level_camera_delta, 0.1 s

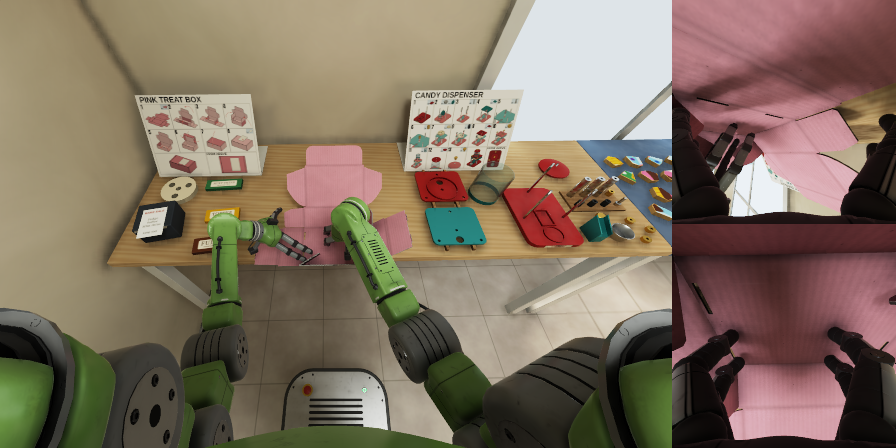R 31 726 452, -2 94 34, -100 -1 -3, 100, tips 18 -58 147, 18 57 147, -18 58 147, -18 -58 147. L -142 722 467, 58 71 40, -57 1 82, 126, tips 18 101 127, 18 -101 130, -18 -102 129, -18 102 129. Base. Head 0 55. Camera 1599, 0 82 57, 100 0 0

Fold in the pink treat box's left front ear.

R501513499500500499502t501501500i500503501m500501499r500500499 L519501500500498500500t500500500i500499499m500500500r500501499 B500500500
